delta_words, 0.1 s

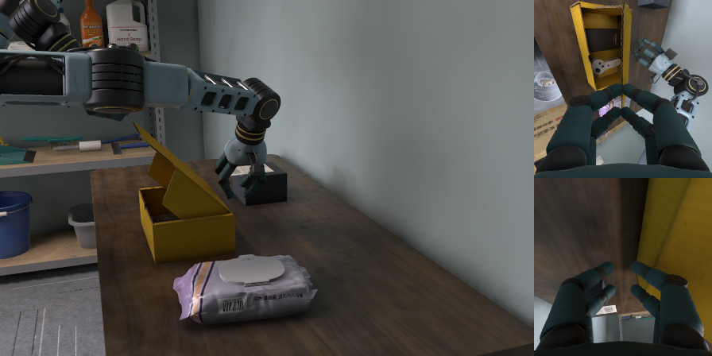R -68 353 1156, -22 90 37, -94 -10 -31, 21, tips 19 -19 131, 19 19 131, -19 19 131, -19 -19 131. L -280 170 1061, 63 77 3, 74 -62 25, 0, tips 19 5 131, 19 -7 131, -19 -10 131, -19 3 131. Base. Camera 445, 0 28 96, 100 1 0

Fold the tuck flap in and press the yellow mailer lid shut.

R left 9 down 6 near 4 tipaway 0 open 1t500500500i500500500m500500500r500500500 L right 10 down 17 away 3 tipaway 1 tipright 1t500497499i500505498m500503499r500496498 B500500500
